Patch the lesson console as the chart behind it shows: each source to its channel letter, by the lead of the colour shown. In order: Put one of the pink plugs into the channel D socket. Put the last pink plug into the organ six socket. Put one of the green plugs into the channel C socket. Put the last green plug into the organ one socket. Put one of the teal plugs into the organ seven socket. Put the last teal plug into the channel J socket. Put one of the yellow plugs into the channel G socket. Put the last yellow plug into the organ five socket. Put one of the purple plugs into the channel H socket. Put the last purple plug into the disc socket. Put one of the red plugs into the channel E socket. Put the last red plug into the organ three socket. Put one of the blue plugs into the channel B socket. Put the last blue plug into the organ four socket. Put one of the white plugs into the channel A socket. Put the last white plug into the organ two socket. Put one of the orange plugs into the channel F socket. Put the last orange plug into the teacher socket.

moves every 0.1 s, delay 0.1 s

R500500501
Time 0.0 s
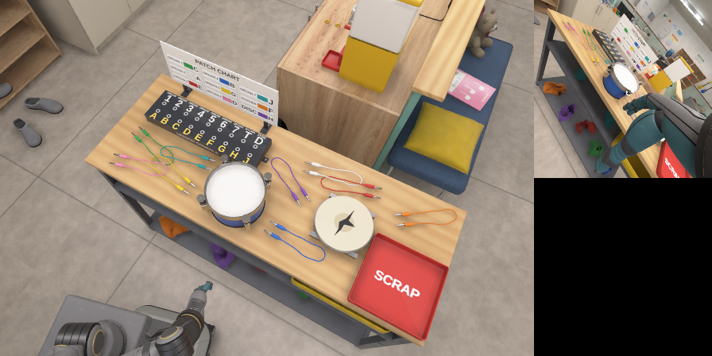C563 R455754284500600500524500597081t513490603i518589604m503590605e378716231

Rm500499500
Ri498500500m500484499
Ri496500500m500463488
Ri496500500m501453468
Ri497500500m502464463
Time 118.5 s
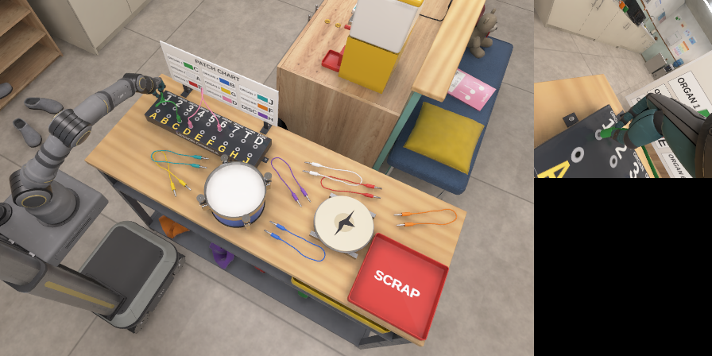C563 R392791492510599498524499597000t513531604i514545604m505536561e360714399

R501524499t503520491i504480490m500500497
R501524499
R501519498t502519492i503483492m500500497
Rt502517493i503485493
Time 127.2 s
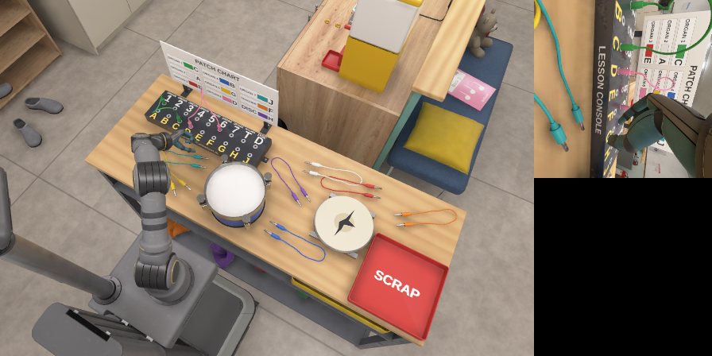C563 R430793432570570486520500598013t512522605i513557606m505537563e424711356

R498514501
R497520501
R498521501
R499515500
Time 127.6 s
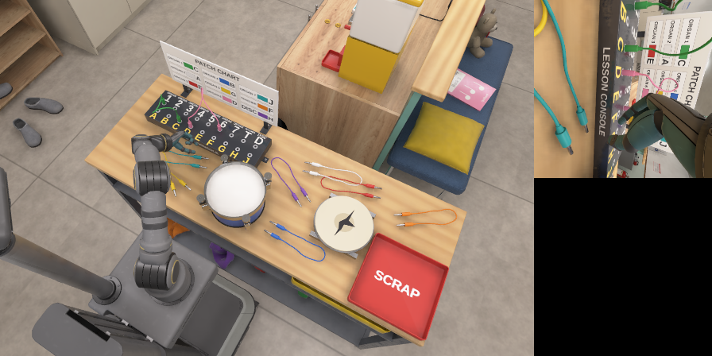C563 R429796432570570486520500598013t512522605i513557606m505537563e424713358

R500509500
R501503499500500501500
hold
hold
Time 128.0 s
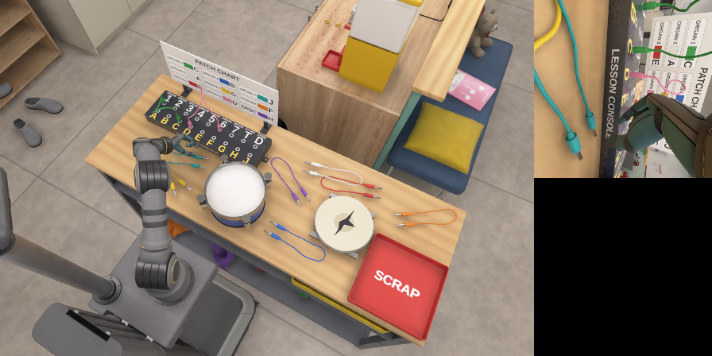C563 R429800432570570486520500598013t512522605i513557606m505537563e423715360

hold
R501510500500499500500
R502520500
R503528500
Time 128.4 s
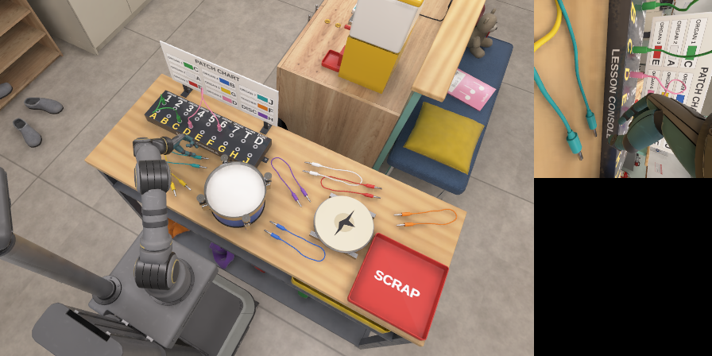C563 R429801432569571486520500598013t512522605i513557606m505537563e423715360

R503529500
R502525500
R501520500
R501513499
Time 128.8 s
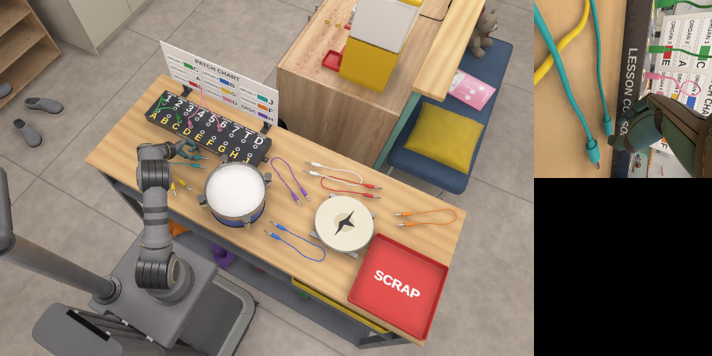C563 R429810432569571486519500598013t512522605i513557606m505537563e423720363

hold
hold
hold
Rt500504500i500496500
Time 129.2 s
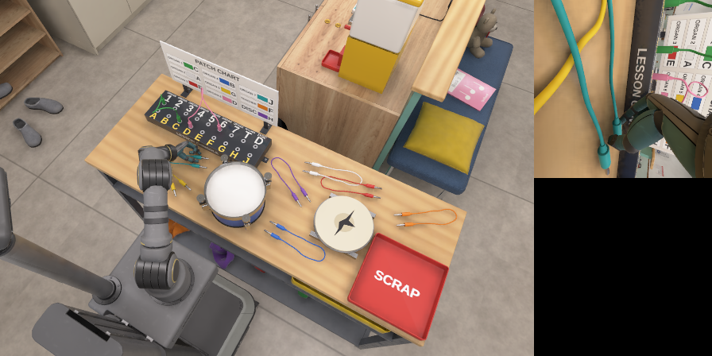C563 R429813432569571487519500598013t512522605i513558606m505537563e422722364

Rt500506500i500494500
R501500500
Rt501506500i501493500
Rt501505500i501493500
Rt500505500i501492500
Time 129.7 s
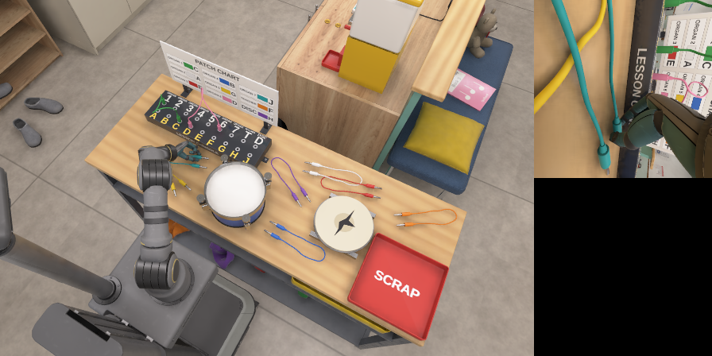C563 R429813432569571487519500598005t512527605i513553606m505537563e422722364

Rt500505498i501491497
Rt501515494i503482492m500500498
Rt503524489i505474487m500500497
Rt504527487i506473486
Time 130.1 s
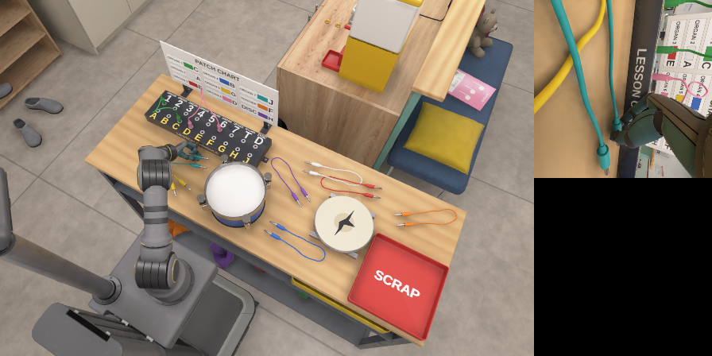C563 R429813432569571487519500598002t512529605i513550606m505537562e422722364

Rm500500497
Rm500500497
hold
Rm500500497
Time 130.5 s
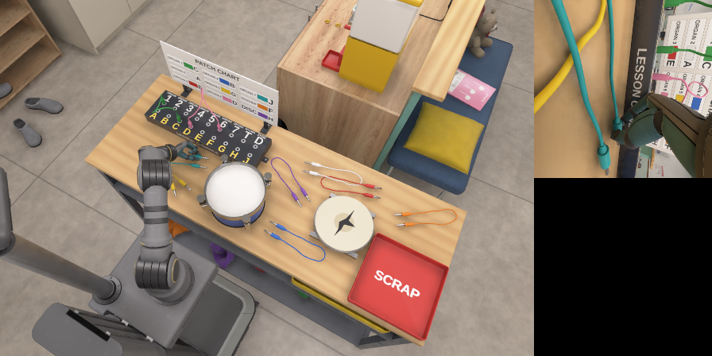C563 R429813432569571487519500598001t512530604i513550606m506537558e422722364

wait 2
R501491499500500501500m500500498
R502480499500500502500
R503464500501500505500t503523490i505476488m500500498
R504452501502500509500t502515494i503483493m500500498
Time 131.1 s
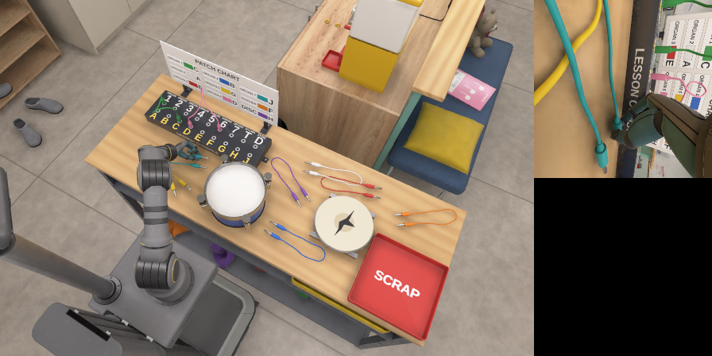C563 R429811432569571486519500598001t512530604i513550606m506537555e423721363

R505441502503500515500t502512496i502486495m500501498
R507435501504501519500t502514495i502485494e522460461
R508430501505501522500t502517494i503483493
R508428502505501524500t503520492i504480492
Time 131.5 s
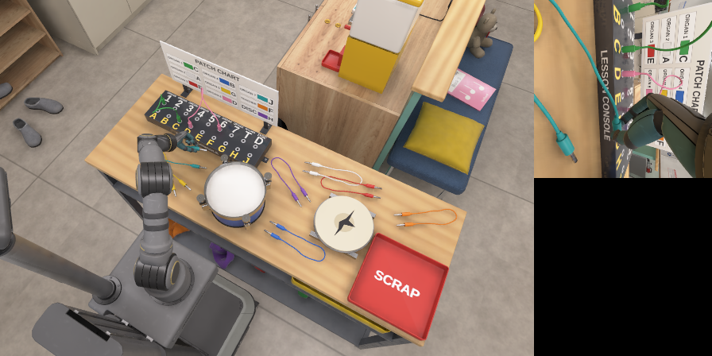C563 R430794433558580488519500598002t513529604i513550606m506538553e427709354

R509427502505501524500t503522491i504478490
R509427502505501524500t504525489i505476489
R510428502505501524500t504527488i506474487
R511431504505501525500
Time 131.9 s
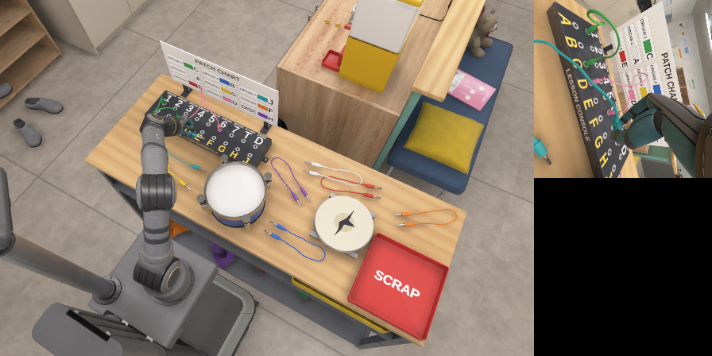C563 R432772433535593492521500598002t513529604i513550606m506538553e433699340

R517439507505501525500t503524489i505476488
R525449512506500525500t504526488i506474487
R538464518506500525500e533511502
R548478524506501525500e543521512
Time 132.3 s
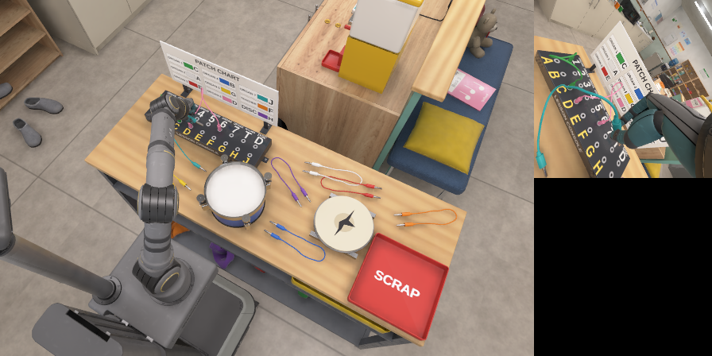C563 R436751436509600498522500598001t513530604i513550606m506538553e437696333

R556492527506501525500
R557503528506501525500
R551518524506501525500
R542532520506501525500
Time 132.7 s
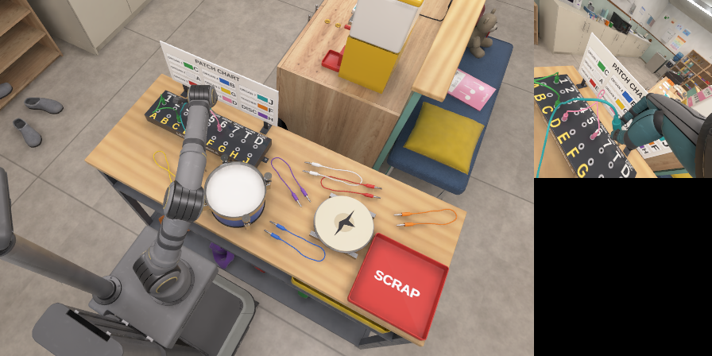C563 R451746444481598504522500598001t513530604i513550606m506538553e451704338

R531548514506501525500t503520492i504480491
R522559509507501524500t502513496i502487496
R515566505506502524500
R511568503506502523500
